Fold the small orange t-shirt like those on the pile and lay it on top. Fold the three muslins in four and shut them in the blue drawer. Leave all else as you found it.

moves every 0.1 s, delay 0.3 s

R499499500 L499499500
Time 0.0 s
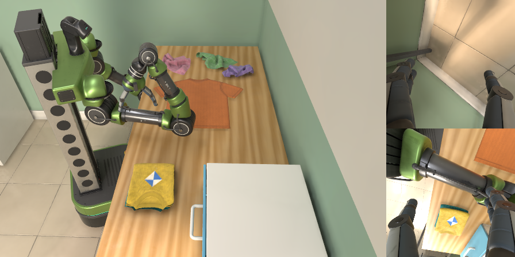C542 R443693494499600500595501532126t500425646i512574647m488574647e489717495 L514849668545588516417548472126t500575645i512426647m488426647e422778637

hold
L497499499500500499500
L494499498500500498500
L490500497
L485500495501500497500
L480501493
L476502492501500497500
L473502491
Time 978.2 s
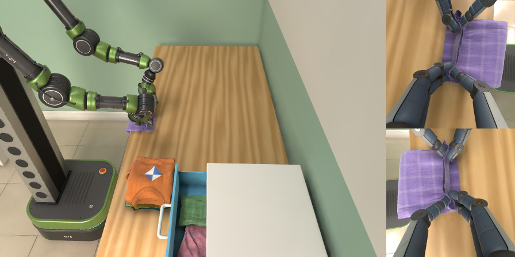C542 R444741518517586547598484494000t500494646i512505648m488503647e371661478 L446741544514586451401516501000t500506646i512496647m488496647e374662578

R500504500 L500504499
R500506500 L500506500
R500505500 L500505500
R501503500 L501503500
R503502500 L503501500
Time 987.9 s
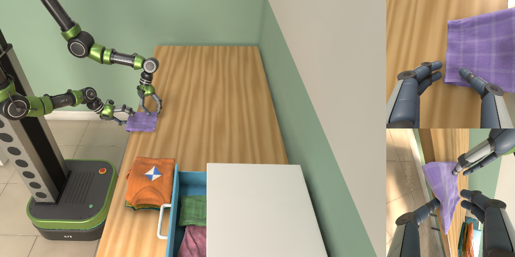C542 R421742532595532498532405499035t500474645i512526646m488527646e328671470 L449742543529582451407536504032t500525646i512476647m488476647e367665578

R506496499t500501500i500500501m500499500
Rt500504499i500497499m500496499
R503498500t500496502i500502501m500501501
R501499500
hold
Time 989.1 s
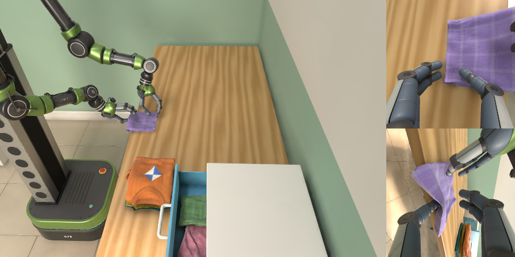C542 R424739532595532498532405499031t500475646i512524647m488524647e328671470 L449742543529582451407536504032t500525646i512476647m488476647e367665578

R498503500t500504500i500496500m500496500
R498503500500500499500t500503501i500497501m500497501
R498503500t500501502i500498502m500498502 Lt500502500
R498503500500500499500t500503501i500497501m500496501
R498503500t500505500i500495500m500495500
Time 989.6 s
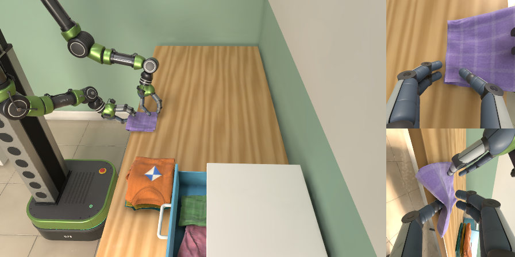C542 R424740532596529498529404499016t500484644i512517645m488517645e328671470 L449742543529582451407536504032t500525646i512476647m488476647e367665578

R498504500500499498500t500505500i500494500m500494500
R498504500t500505500i500494500m500494500
R498504500t500505500i500494500m500494500
R498502500500500499500t500505500i500494500m500494500
Rt500505500i500494500m500494500
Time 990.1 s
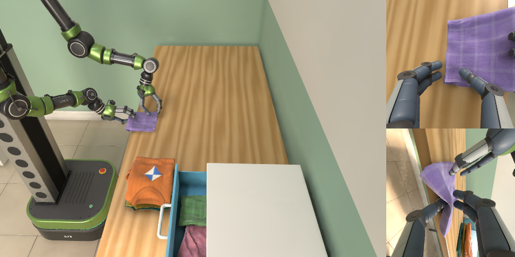C542 R423742532596528499528404499006t500488646i512512647m488512647e328671471 L449742543529582451407536504032t500525645i512476647m488476647e367665578

Rt500506499i500493499m500493499
Rt500502499i500492499m500492499
Rt500509496i500492497m500492497
Rt500518491i500486493m500485493 Lt500502501
Rt500527485i500480489m500480489
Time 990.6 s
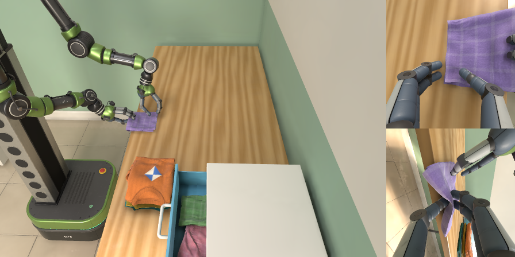C542 R423743532596527499527404499000t500491647i512508648m488507648e329671471 L449742543529582451407536504032t500525645i512476647m488476647e367665578

Rt500528484i500479489m500479488
Ri500479489
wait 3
L499497500500500499500
L499492501500500498500
L499484503499499497500t500501500
L499476505499498496500
L497475507497494497500t500499499
R499499500 L496476509495490499500
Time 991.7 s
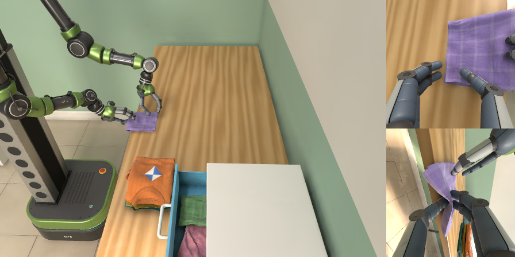C542 R423743532596527499527404499000t500490647i512507648m488506648e329671471 L449740543530582451407537504033t500527646i512476647m488476647e366665578

R500497500500500501500 L495480511493486501500t500499500
R500494500500501502500 L495482513492484503500
R502487499500501505500 L494485515492484503500
R503481499500501508500 L493487516492484503500
R504475499500501510500 L493488516492484503500
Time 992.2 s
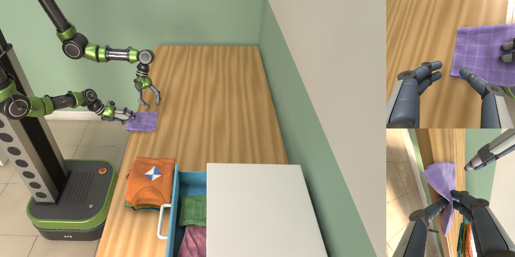C542 R423743532596527499527404499000t500490647i512507648m488506648e329671471 L448731547538578451408538490032t500526646i512476647m488476647e359667580

R505472499500502512500 L493488516492483503500
R506472499500501513500 L493488516492483503500
R507472499500501514500 L492489516492484503500
R507473498500500514500 L493488516491485505500
R508473498501500515500 L492487515491487507500
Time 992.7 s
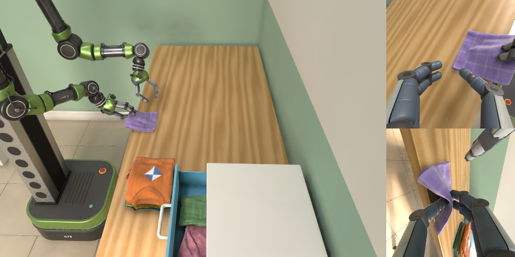C542 R425734532592539497539408498000t500490647i512507648m488506648e327671470 L446726554546575452412531464032t500525646i512476647m488476647e351669583

R509473498501500515500 L492486515490488508500
R510472498501500514500 L490487514490488509500
R511472496501501514500 L489488514490488510500
R512471496501502513500 L488487513490488510500
R512473495501502513500 L487487513490489510500
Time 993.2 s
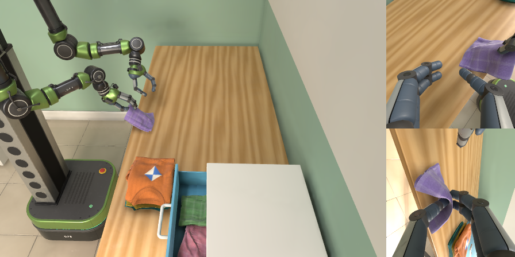C542 R428724531581558497558419498000t500490647i512507648m488505648e330671472 L444721560549573452419518444032t500525646i512476647m488476647e346670584

R511476496501501511500 L486488513490489509500
R509482496501501508500 L487489512491490509500
R506488497501501505500 L488491511492490508500
R503493498501501503500 L491492508494493506500
L493494505496495504500
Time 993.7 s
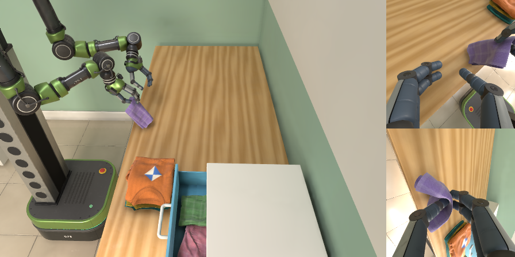C542 R433713530570572497572430495000t500490647i512507648m488505647e337671478 L439716566547573450429497430032t500525646i512476647m488476647e342671584

L495497502
hold
hold
hold
hold
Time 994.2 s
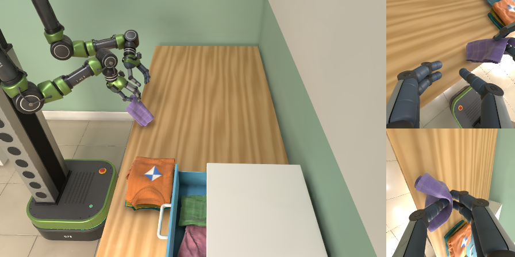C542 R434711529567574498574433494000t500490647i512507648m488505647e340670480 L436713569546573449436487424032t500525646i512476647m488476647e339671584

hold
hold
hold
hold
hold
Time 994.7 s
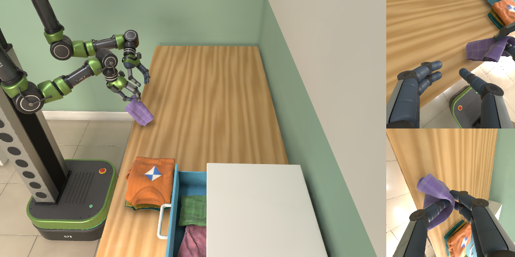C542 R434711529567574497574433494000t500492646i512505647m488505647e340670480 L436713569546573449436487424032t500525646i512476647m488476647e339671584

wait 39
R499499499501501500500
R499497497503503501500
R499495495506506502500
R499492492508509503500
R500490490511512504500
R500488488513514505500
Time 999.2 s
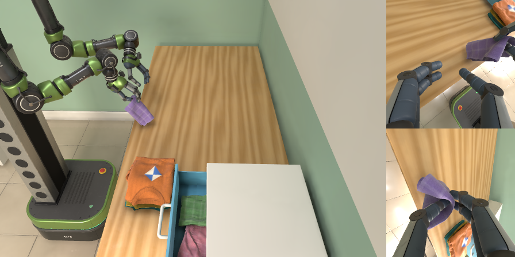C542 R434711529567575497574433492000t500492646i512505647m488505647e340670479 L436713569546573449436487424032t500525646i512476647m488476647e339671584

R500488487515515505500
R499488486515516505500
R499489486515516505500
R498490485515516505500
R498490485514516505500
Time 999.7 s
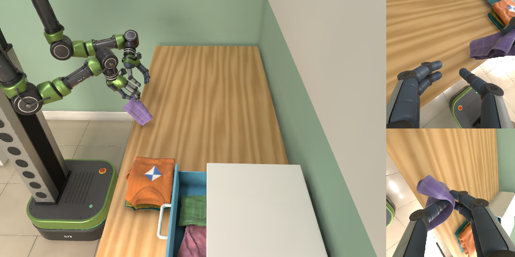C542 R434707525562579499575441470000t500492646i512505647m488505647e340670478 L436713569546573449436487424032t500525646i512476647m488476647e339671584

R498491485513516505500
R498492485511518506500
R498493485509519507500
R497492485508519507500
R497492484508519507500
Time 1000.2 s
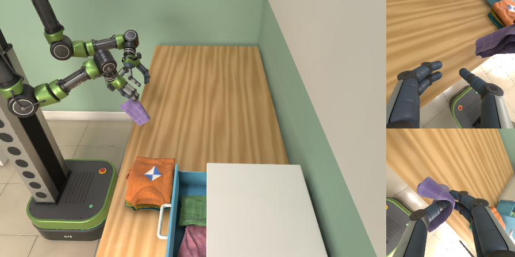C542 R433703519556583502568455442000t500492646i512505647m488505647e337671475 L436713569546573449436487424032t500525646i512476647m488476647e339671584

R496493483507519508500 L499499499499499501500
R496493483507520508500 L498498498
R496493483507520508500 L496498496498498503500
R496493483508520508500 L494498494497497504500
R496494482508519508500 L492498492497496505500
